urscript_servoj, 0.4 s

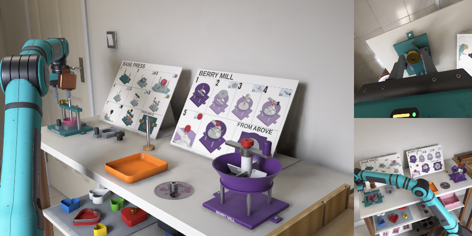R joints -60 28 63 0 89 153, 500 750 118, 0 0 -100, 100 -5 0, 41. Camera -79 -794 444, 60 76 -26, 78 -62 -2
servoj([-1.0414, 0.4837, 1.0931, -0.0008, 1.5612, 2.6624])
rq_move(161)

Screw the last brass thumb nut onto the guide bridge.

servoj([-1.0334, 0.4735, 1.0449, -0.0004, 1.6215, 2.6117])
rq_move(126)
